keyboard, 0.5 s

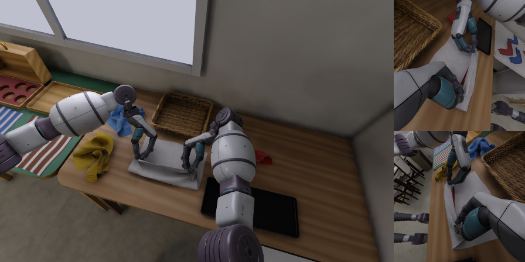R 21 728 326, -20 53 -82, -76 45 47, 0, tips 22 51 151, 29 68 154, 6 64 152. L -188 727 378, -22 54 -81, -84 -53 -13, 0, tips 21 -52 151, 29 -69 154, 6 -64 152. Base. Camera 777, 6 81 58, 100 -7 0

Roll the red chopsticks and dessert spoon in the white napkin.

R> d4 f11 w15 L> d4 f10 w14
